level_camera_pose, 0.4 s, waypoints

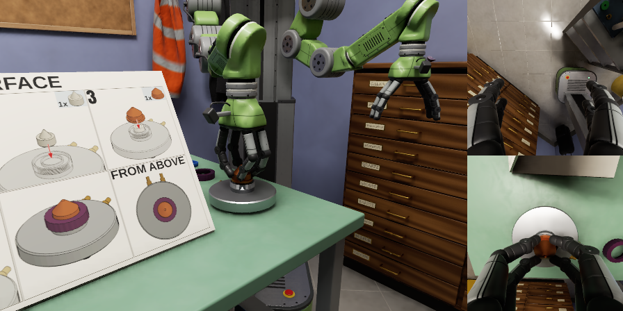R 15 204 628, 0 100 0, -70 0 71, 12, tips 19 -14 145, 18 14 145, -18 14 145, -18 -14 145. L 455 125 863, 0 100 0, -99 0 10, 126, tips 18 74 147, 18 -74 147, -18 -74 147, -18 74 147. Base. Camera 270, 0 26 96, 100 1 0
R504551407500600500430500571012t500500500i500500500m500500500r500500500 L614531466500600500401500510126t500500500i500500500m500500500r500500500 B500500500

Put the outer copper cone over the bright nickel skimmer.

R504553407500600500430500571000t499509495i501486494m501487495r501515494
